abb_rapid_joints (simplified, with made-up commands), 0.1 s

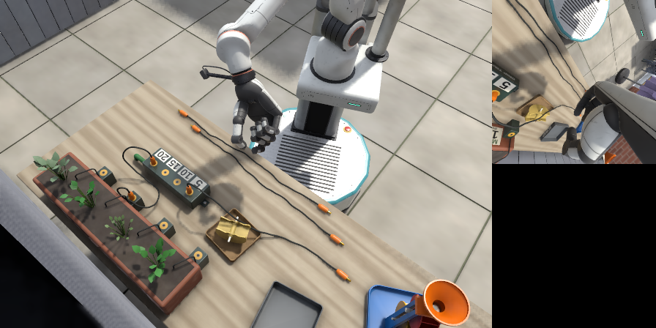R joints 36 9 112 28 71 115, 611 -180 229, 90 15 -41, -42 55 -72, 17, tips 24 39 154, 24 94 157, 9 62 105, -14 57 94, -30 55 85. Torso joints 475. Base. Camera 1199 -40 1086, -53 -13 -83, -26 96 1
MoveAbsJ [36.0,9.3,112.4,28.1,70.7,114.6], v10, fine, tool0;
g_MoveTo 16.9;
Set_thumb [24.3,39.4,154.3];
Set_index [24.3,93.5,156.6];
Set_middle [8.7,61.7,104.9];
Set_ring [-14.0,57.0,93.8];
Set_little [-30.2,55.1,84.6];
Set_torso [475.0];
Set_base [0.0,0.0,0.0];

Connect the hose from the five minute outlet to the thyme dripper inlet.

MoveAbsJ [32.7,8.4,112.9,26.4,66.6,111.8], v150, fine, tool0;
g_MoveTo 16.8;
Set_thumb [24.3,39.5,154.3];
Set_index [24.2,93.2,156.6];
Set_middle [8.4,61.6,104.6];
Set_ring [-14.1,57.6,93.0];
Set_little [-29.9,55.3,84.1];
Set_base [0.0,-0.1,0.0];
